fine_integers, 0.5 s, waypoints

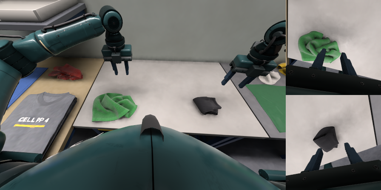R 447 -374 974, 1 0 -100, -19 -98 0, 60. L 483 129 984, 0 0 -100, 8 -100 0, 41. Base. Head 4 52. Camera 104 5 1300, 61 4 -79, 6 -100 0
44677,-37439,97420,31250,-2958,113,6038,48341,12882,98365,31368,1323,41,4087,0,0,0,617,9087

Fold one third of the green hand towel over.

44663,-37246,97416,31160,-3776,111,5738,47320,11701,98165,31245,3098,42,3787,-4,-24,-1,674,9072
